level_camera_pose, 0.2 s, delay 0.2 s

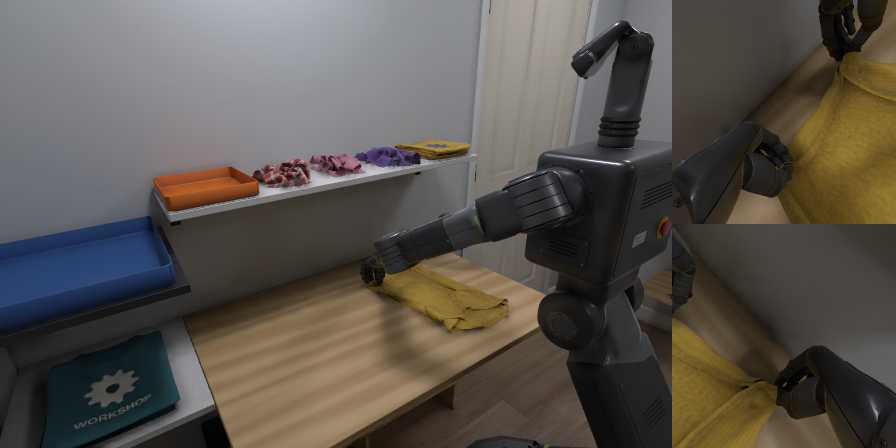R 268 675 1389, -20 97 16, -76 -26 60, 0, tips 15 42 122, 22 55 125, 4 53 124, -12 51 121, -28 53 110. L 123 697 1220, 0 100 1, 36 0 -93, 0, tips 16 -42 121, 21 -56 124, 4 -57 124, -13 -56 122, -28 -58 109. Base. Camera 1493, -2 35 94, 100 5 0
R567669597480597516424474560000t500500500i500500500m500500500r500500500l500500500 L531674555500600501536500407000t500500500i500500500m500500500r500500500l500500500 B500500500

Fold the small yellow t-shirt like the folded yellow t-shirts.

Rt502511496i499492497m500499499 L530673555500600501536501407000t500491497i500508498m500502500r500503500l501503500
